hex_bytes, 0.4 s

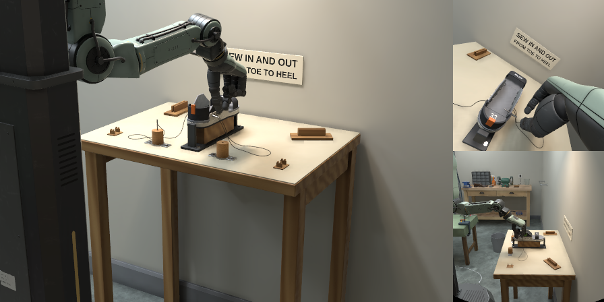R -6 458 1709, -2 100 7, 56 -5 83, 2, tips 20 41 149, 22 72 150, 8 52 90, -13 48 80. Base. Camera 1380, 0 33 95, 100 -1 0

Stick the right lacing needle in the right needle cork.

80E80682685494D830FA8800800800800800800800800800800800800800800800
